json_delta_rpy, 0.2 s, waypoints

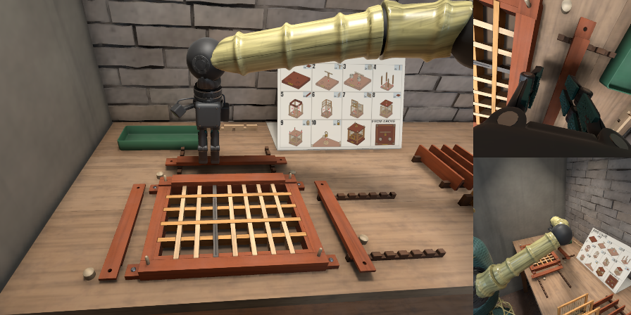R 761 87 73, 0 0 -100, 99 -13 0, 44. Camera 190 154 450, 80 -20 -57, -21 -98 4

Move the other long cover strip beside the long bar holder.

{"arm": {"position": {"x": -41.4, "y": 5.8, "z": -0.2}, "rotation": {"roll": 0.0, "pitch": 0.2, "yaw": 0.0}}}
